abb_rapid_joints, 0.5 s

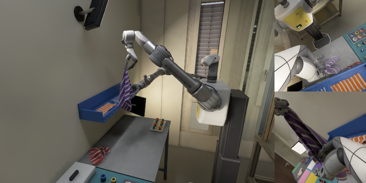R joints 96 55 -85 110 141 1 43, 621 88 492, -34 92 -21, 94 34 0, 26, tips 15 30 134, 25 72 135, 7 72 135, -11 73 131. L joints 128 36 -84 53 129 -114 -121, 669 98 683, 53 7 -85, 84 12 53, 0, tips 17 -45 135, 25 -56 136, 7 -54 137, -11 -51 132. Torso joints 852. Base. Camera 216 1178 831, 31 -91 -28, -95 -32 -1
T_ROB_R: MoveAbsJ [95.5,54.6,-85.3,110.3,141.4,1.3,43.1], vmax, fine, tool0;
T_ROB_R: g_MoveTo 26.2;
T_ROB_R: Set_thumb [15.1,29.6,134.2];
T_ROB_R: Set_index [24.6,72.3,135.1];
T_ROB_R: Set_middle [6.5,71.8,135.4];
T_ROB_R: Set_ring [-11.5,73.1,131.2];
T_ROB_L: MoveAbsJ [127.5,36.0,-84.1,53.1,129.0,-114.3,-120.9], vmax, fine, tool0;
T_ROB_L: g_MoveTo 0.0;
T_ROB_L: Set_thumb [17.5,-44.5,134.7];
T_ROB_L: Set_index [24.7,-55.7,136.2];
T_ROB_L: Set_middle [7.1,-53.5,136.8];
T_ROB_L: Set_ring [-11.2,-51.4,131.6];
Set_torso [851.9];
Set_base [0.0,0.0,0.0];

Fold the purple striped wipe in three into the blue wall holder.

T_ROB_R: MoveAbsJ [104.2,54.3,-95.6,113.8,148.0,12.0,42.5], vmax, fine, tool0;
T_ROB_R: g_MoveTo 26.0;
T_ROB_R: Set_thumb [15.3,30.0,133.8];
T_ROB_R: Set_index [24.6,73.2,135.9];
T_ROB_R: Set_middle [6.5,72.1,135.3];
T_ROB_R: Set_ring [-11.5,73.6,131.3];
T_ROB_L: MoveAbsJ [127.6,36.1,-84.1,53.3,129.0,-114.3,-120.8], vmax, fine, tool0;
T_ROB_L: Set_thumb [19.6,-67.0,125.2];
T_ROB_L: Set_index [21.3,-40.0,129.6];
T_ROB_L: Set_middle [6.0,-44.9,132.2];
Set_base [0.1,0.0,0.0];
